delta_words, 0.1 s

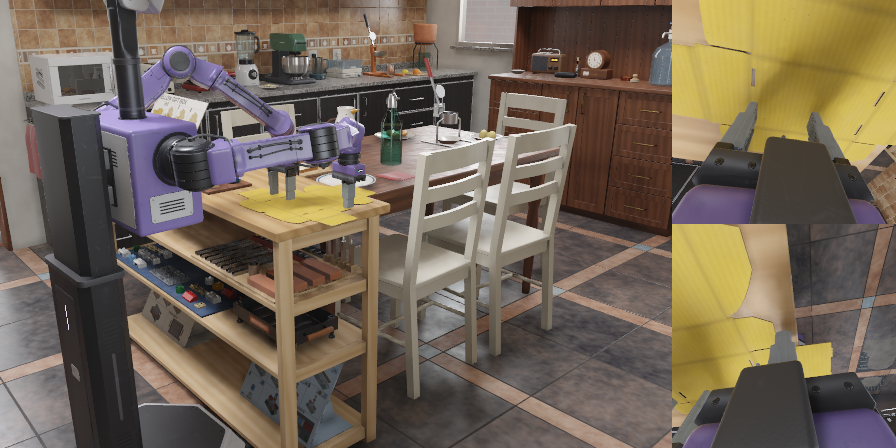R 34 544 1828, 0 100 0, 67 0 -75, 0. L -169 536 1917, 0 100 0, 66 0 -75, 72. Base. Camera 571, 0 32 95, 100 1 0

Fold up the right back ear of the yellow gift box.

R right 2 down 11 ccw 1 L right 3 down 5 near 4 ccw 1 B500500500
